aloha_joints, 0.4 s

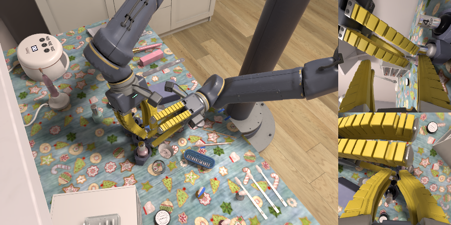R joints 55 9 -40 50 88 -101 -31, 747 -75 73, 3 38 -92, 100 -8 0, 15. L joints 59 9 -110 69 -20 -76 73, 758 -42 98, 97 -23 2, -4 -26 -97, 105. Camera 976 173 646, -45 -33 -83, -61 79 2
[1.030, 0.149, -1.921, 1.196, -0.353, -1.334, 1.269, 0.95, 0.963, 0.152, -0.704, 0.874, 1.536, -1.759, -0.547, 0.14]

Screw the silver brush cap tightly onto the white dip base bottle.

[1.024, 0.143, -1.931, 1.182, -0.348, -1.330, 1.257, 0.98, 0.860, 0.198, -0.727, 1.123, 1.242, -1.602, 0.190, 0.07]
